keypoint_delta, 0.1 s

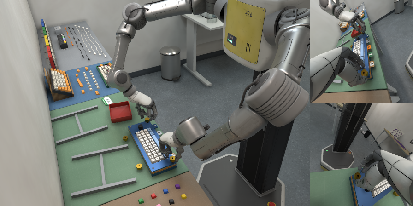R -91 785 1024, 0 100 1, 95 1 -31, 30, tips 15 27 134, 26 74 135, 7 73 136, -11 44 71. L 19 787 762, 0 100 -1, 67 -1 -74, 30, tips 15 -28 134, 26 -73 135, 7 -74 136, -11 -44 71. Base. Camera 854, -4 57 82, 100 7 0

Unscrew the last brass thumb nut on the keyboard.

R500501501516500517483499481t500501500r500500500 L499500498479500495525500509t500501500i500500500r500500500 B500500500
